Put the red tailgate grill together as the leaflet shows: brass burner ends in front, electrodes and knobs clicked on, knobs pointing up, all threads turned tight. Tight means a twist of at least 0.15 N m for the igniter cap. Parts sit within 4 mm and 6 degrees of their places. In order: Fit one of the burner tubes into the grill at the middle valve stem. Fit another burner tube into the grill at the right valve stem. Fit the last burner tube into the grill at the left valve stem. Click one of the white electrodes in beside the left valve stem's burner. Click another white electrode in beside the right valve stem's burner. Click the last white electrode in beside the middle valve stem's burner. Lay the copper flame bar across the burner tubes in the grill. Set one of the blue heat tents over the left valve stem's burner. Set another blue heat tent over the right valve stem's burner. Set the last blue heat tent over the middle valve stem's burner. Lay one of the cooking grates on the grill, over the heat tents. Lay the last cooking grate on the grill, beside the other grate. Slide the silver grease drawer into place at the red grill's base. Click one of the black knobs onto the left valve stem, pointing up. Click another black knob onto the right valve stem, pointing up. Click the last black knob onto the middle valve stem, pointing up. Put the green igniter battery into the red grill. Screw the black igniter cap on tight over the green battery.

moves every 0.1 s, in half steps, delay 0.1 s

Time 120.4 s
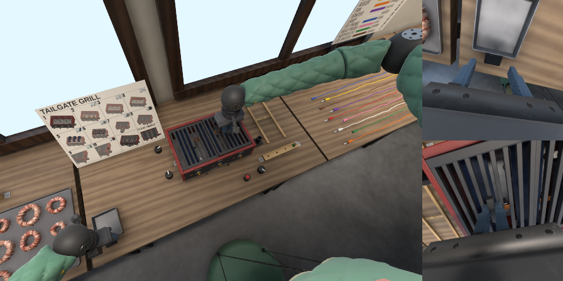C562 R528695365500600499408500460012e646593371 L415716256500600500590500543064e386593152

hold
hold
R503494497500500500500
L503500500
L504518498
L504538498
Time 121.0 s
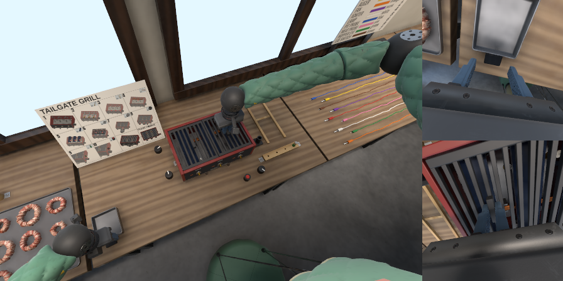C562 R528695365500600500408500460012e646594371 L415716256500600500590500543064e386593152

L504544498
L503538500e494518538
L501528499
R504500498500500500518 L504520498500500500460
L504510496500500500460
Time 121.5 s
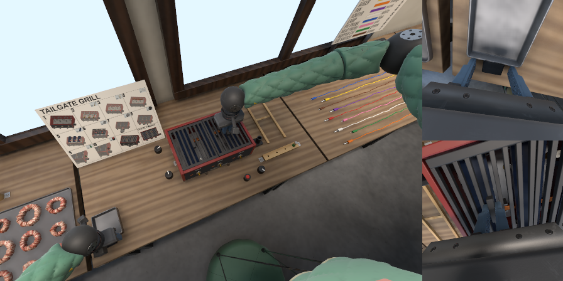C562 R528695365500600500408500460012e646593371 L415725256500600500590500543064e385596157

L504500498500500500460
L503496500500500500460
R503494500 L504494501499500501490
R503474500 L517484505499500501490
R508456497 L539472511500500500490
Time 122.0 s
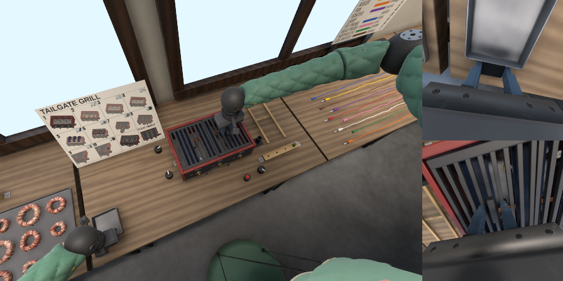C562 R528695365500600500408500460030e646593371 L415728256500600500590500543039e385597158

R540454486500498500500 L573470521
R577466476500494500530 L603474530
R602480469500492500500 L619480536501502501500e493534581
R612492467500488500500 L623486537
R613502466500486500500 L623490537500502500500
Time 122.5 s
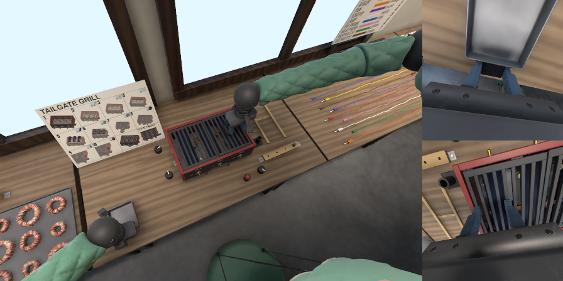C562 R541687361500600500410500457057e660588368 L435722262500600500590500543039e384601167

R609508464500486500500 L620494532499502499500
R609514464500486500500e591498464 L622496530501504499500e508550603
R609520464499486499500e588498461 L620496532e514550611
R609524464499486499500e587504455 L622496533500502500500e519556615
R610530463500488500500e587510450 L624498533500502500500e527562618
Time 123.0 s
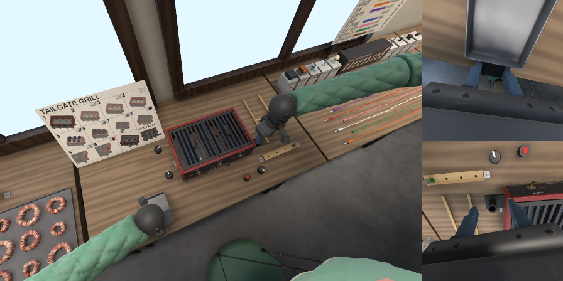C562 R569690353500600500416500446060e687587359 L466721272500600500591500541039e385613191

R602532466500490500500 L622498530e536562615
R596534469500492500500 L624498533e543562619
R574532473500494500500 L622496536500502500500e552560621
R549524480500496500500 L620496538e559558619
R524512489 L618496538e564556613
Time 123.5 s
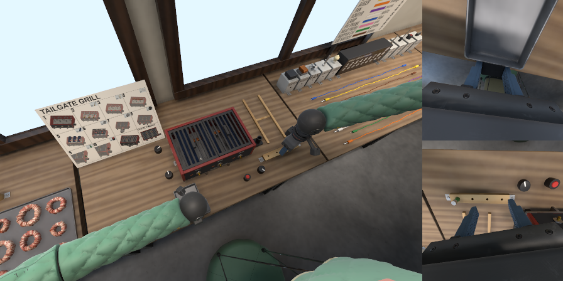C562 R593698345499600500421500439060e709589345 L496721280500600500591500540039e394629221

L615496538e571554609
L610494537e575548604
L609494538e578544599
L588496532e565534577
L559500522e549522550
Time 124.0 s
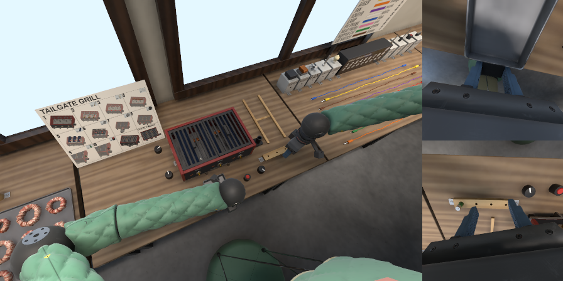C562 R598701344499600500422500438060e712590343 L529721292500600499592501540039e413643249

L529500507e524510525
hold
hold
L497498497
hold
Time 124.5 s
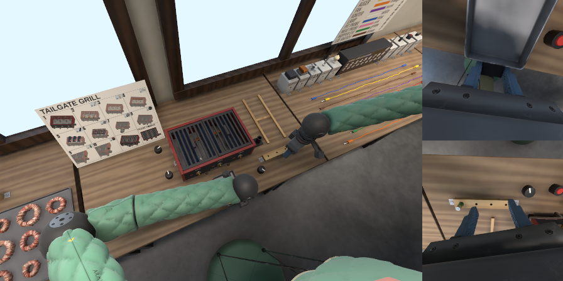C562 R598700343499600500422500438060e711590343 L537721295500600500592500540039e419646256

hold
R499500499 L499498499
L497498497
R497498497
hold
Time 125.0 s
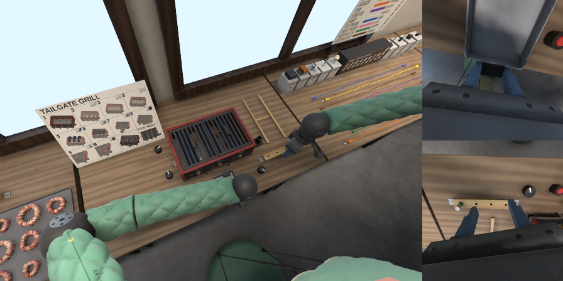C562 R598701344499600500422500438060e711590343 L537721295500600500592500540039e419646256

hold
hold
L497516503
L493532510
L488530525
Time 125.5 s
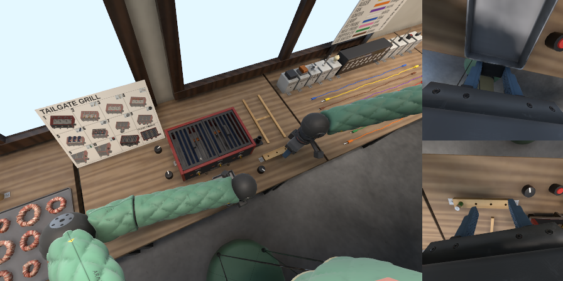C562 R598701344499600500422500438060e711590343 L537724296500600499592500540039e419647255

L483518536
L482506538
L482502535e499486513
L483498533
L486498527
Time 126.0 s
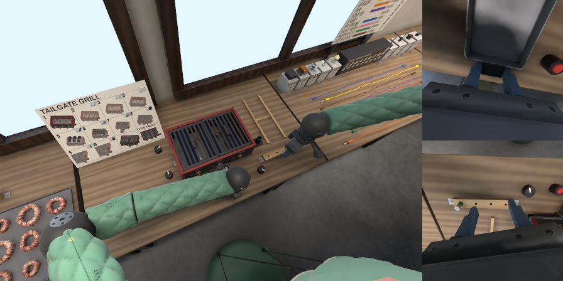C562 R598701344499600500422500438060e711590343 L532728305500600500592500540039e420646256

L492498514
L496498504
hold
hold
L500498497500500500517
hold
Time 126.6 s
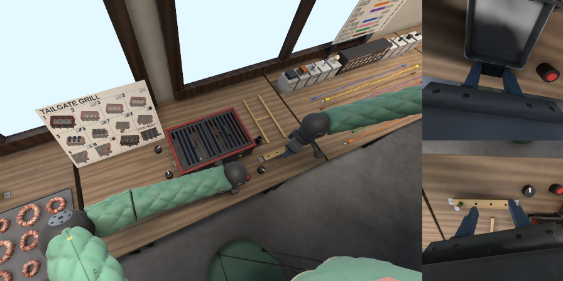C562 R598701344499600500422500438060e711590343 L531728308500600500592500540039e419645257

hold
hold
L499498499503500500500
L496498504516500506500
L492498514533500514500
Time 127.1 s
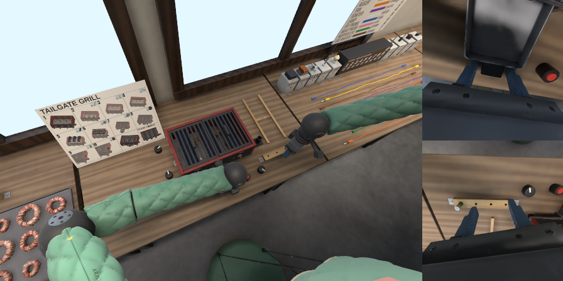C562 R598701344499600500422500438060e711590343 L531728309499600502592500540056e419645257

L486496527550500522500
L480494539558500526500e512508508
L483494539547500519500e512504511
L486496533532500513500e507502510
L486496530523500510500e507500510
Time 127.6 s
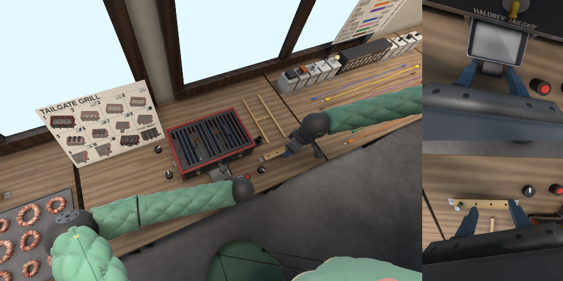C562 R598701344499600500422500438060e711590343 L528727316483591538592500540056e421647257

L487496529522500509500e510460548
L487496529520500508500e515414587
L482496535516500506500e521404593
L482498535512500505500e518424569
L484496529e513456539
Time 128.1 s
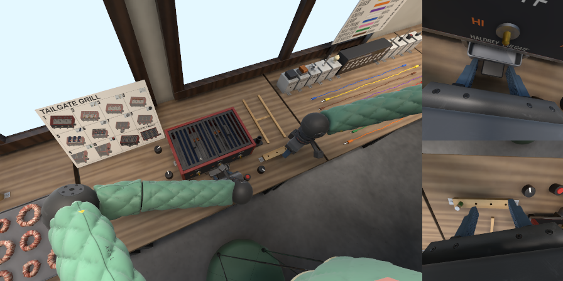C562 R598701344499600500422500438060e711590343 L523727326476580555592500540056e424634271

L487496520501500501500e505482515
L492496509
hold
hold
hold
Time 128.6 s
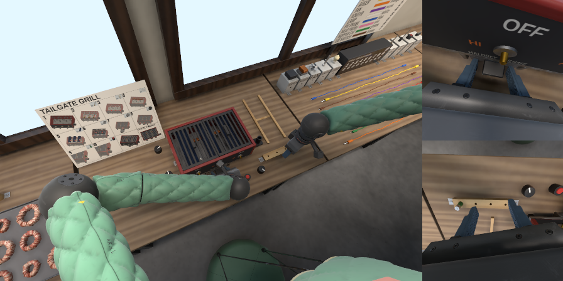C562 R598701344499600500422500438060e711590343 L521727330475579556592500540056e425628275

R480506490 L506478484
R457514482 L509454467
R432526470 L494430454e476466491
R416536461 L470416447500500500504e460448479
R409544457 L443408453496504502500e439422466
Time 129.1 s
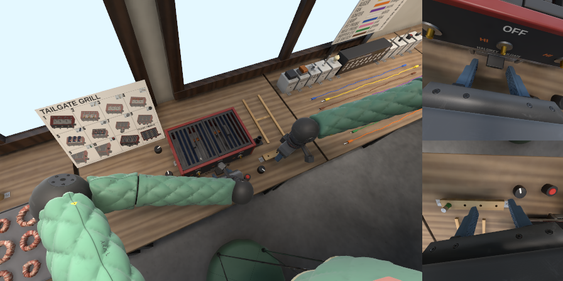C562 R588705340499600500422500438060e702593349 L521716323476579556592500540056e422625274

R419548461 L425410463489510503500e427404452
R444544470 L413414480483518506500e427388444
R467534480500498500500 L405420491478524509500e428374436
R487520491 L398432507472528510500e435370432
L392444520469532507500e448372430
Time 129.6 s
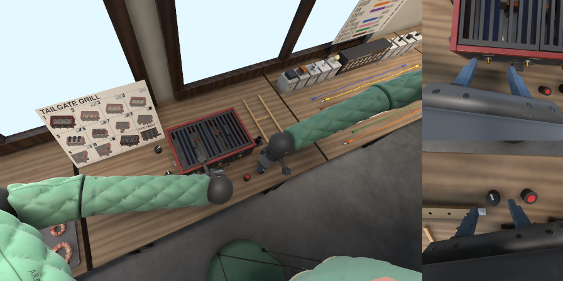C562 R572717332500600500422500438060e681604359 L500695317479585549596509525060e404599261

R500498497e494500503 L390460534469536507500e459384438
L387472546468538506500e475400453
R500498497 L392490555466540504500e494418480
L397504565468542503500e504444501
L407522572470542500500e502510504
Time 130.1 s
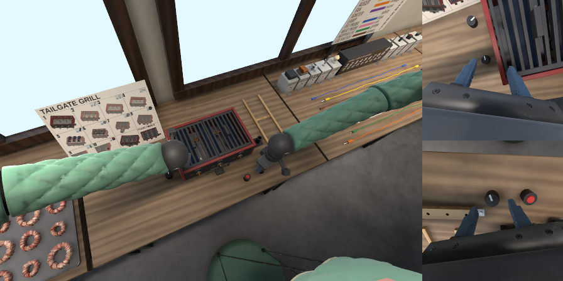C562 R572717332500600500422500437060e680604360 L472688329488595528598516488060e394571246

L414538573472542498500e500556508
L425556570474540495500e513564531
Re492500503 L436566572477538495500e531552561
L453580568481532497500e540558575
L469580561484528496500e546562577
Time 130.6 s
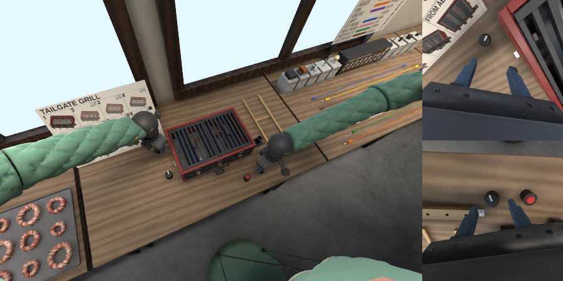C562 R571717332500600500422500437060e681605359 L451702348497600507587506451060e396579250

L483578542489520498500e539566561
L494552524496512499500e532550545
L499530507
hold
hold
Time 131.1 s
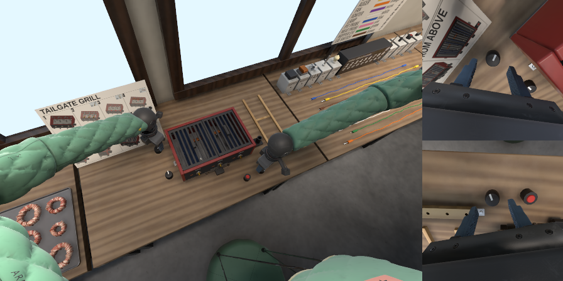C562 R572717332500600500422500437060e680604360 L448717357500600500581500441060e403589262

L500498497500500500500
hold
hold
L501514499
L500530497
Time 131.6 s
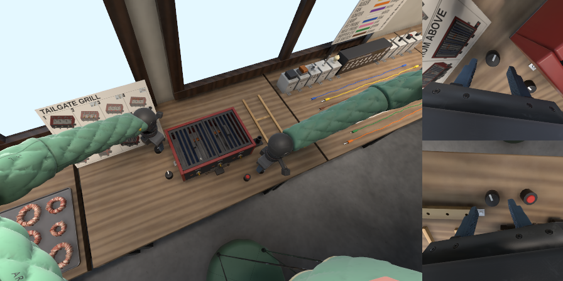C562 R572717332500600500422500437060e680604360 L448717357500600500580500441060e403589262

L500536497
L499530499
L500526497
L500520497
L500516497
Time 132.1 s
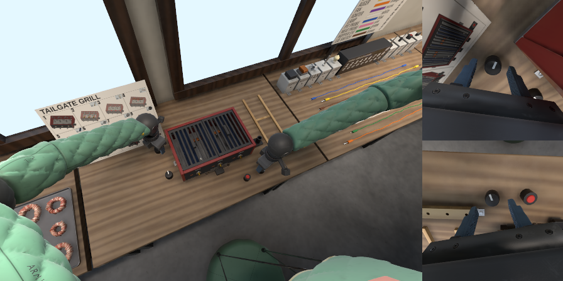C562 R572717332500600500422500437060e680604360 L448726357500600500580500441060e405595263

L500514497
hold
hold
L501496499500500500460
L501498496500500500460
L500498497500500500460
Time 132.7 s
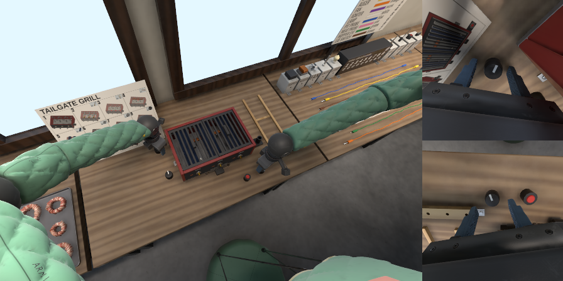C562 R572717332500600500422500437060e680604360 L448729357500600500580500441060e406597264

L500498497500500500460
L501496499500500500465
hold
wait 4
L498496496
hold
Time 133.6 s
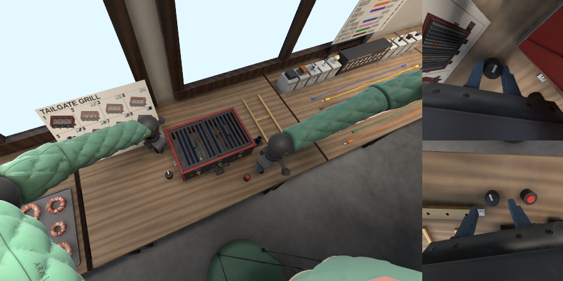C562 R572717332500600500422500437060e680604360 L448729357500600500580500441035e406597264

L500496497
hold
hold
L502480489505502494500
L505462477512504487500
L507454457524506471500e447498413
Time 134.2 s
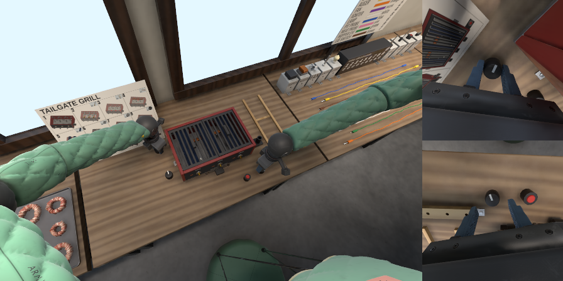C562 R572717333500600500422500437060e680604360 L448727356503600502580499440035e404596262

L513454439535506459500
L516454430545502451500
L521454433550494451500
L523458437550484451500
L526460442546478453500
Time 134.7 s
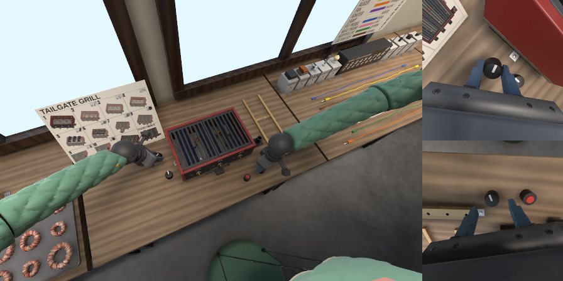C562 R572717332500600500422500437060e681604359 L452716343534589531578493437034e388598228

L522470458533480465500
L517480467522482474500e496532436
L517484475516484477500e501532455
L516484477515484478500e505548445
L516484474515486481500
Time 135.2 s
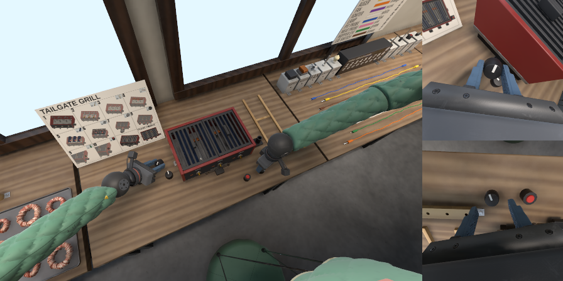C562 R571717332500600500422500437060e680604360 L457709331549561562585483449034e384606202

L513484474511488485500
L515486475509490487500
L516486480508492488500
L516490480508492488500
L518488481509492490500
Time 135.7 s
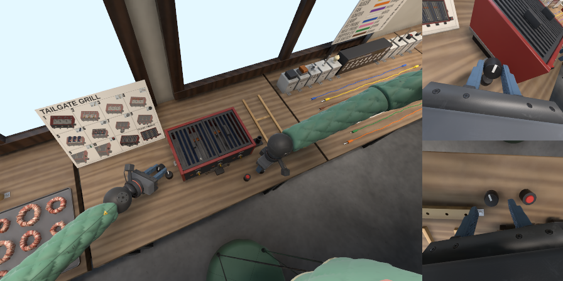C562 R571717332500600500422500437060e680604360 L460706325550549572586476456034e386617186

L516490480509492490500
L516488480507490490500
L516488482508490488500
L514490485508492488500
L514494485508492488500
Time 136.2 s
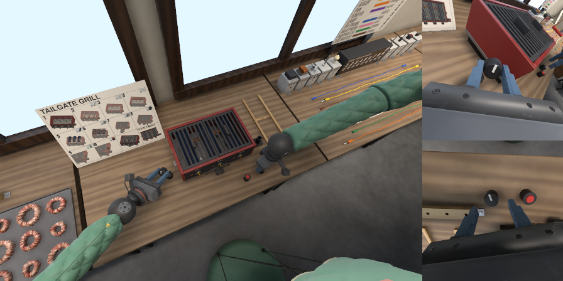C562 R571717332500600500422500437060e680604360 L463704321548539578587471461034e391629173

L512492487508490488500
L512490487508490488500
L512490487508490488500
L512492487508490488500
L512494487508490488500
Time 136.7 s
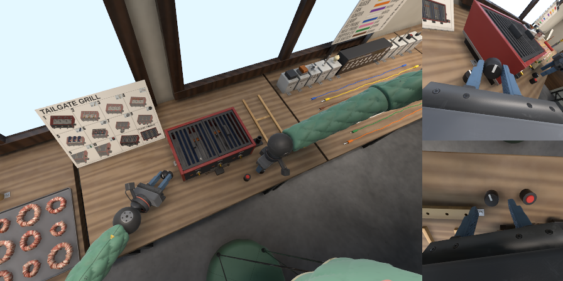C562 R571717332500600500422500437060e680604360 L466702317545529584587464466034e400644159

L515492487508488488500
L519490482512486490500
L523490478515484489500
L526492475517482491500
L526492475517482491500
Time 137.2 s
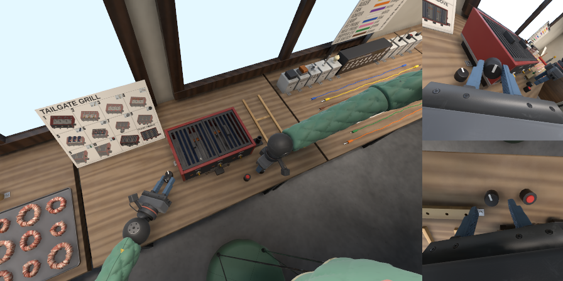C562 R571717332500600500422500437060e680604360 L470701313537516592586458472034e417662144

L525492476515482492500
L530496476514480497500
L534500477513476501500
L537500480513474504500
L539498479512474505500
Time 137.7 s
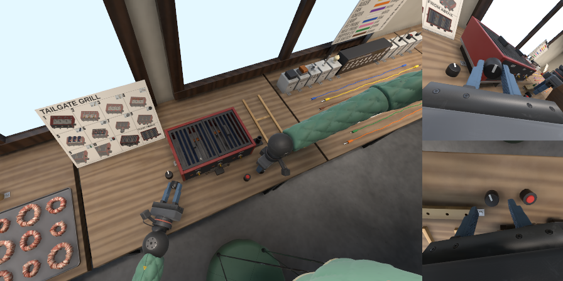C562 R571717332500600500422500437060e680604360 L477700307520503598589458483034e450683129

L539500479510474507500
L543506485506470508500
L548512492502468510500
L551512498499468513500e646534510
L554516503498464514500e645528520
